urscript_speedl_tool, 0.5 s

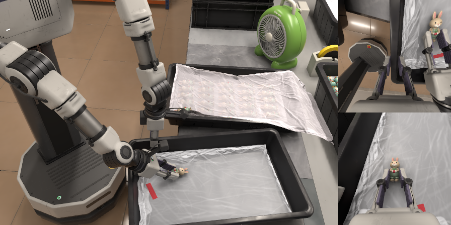R 7 863 590, 70 68 20, 28 0 -96, 24. L -54 817 687, -7 100 -1, 9 0 -100, 19. Camera 890, 0 71 71, 100 0 0

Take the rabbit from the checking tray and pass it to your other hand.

speedl(in_tool([0.071, 0.028, -0.043, 0.01, 0.16, 0.00]), a=5) # right
rq_move(218) # right
speedl(in_tool([0.016, -0.002, -0.001, 0.00, 0.00, 0.00]), a=5) # left
rq_move(232) # left
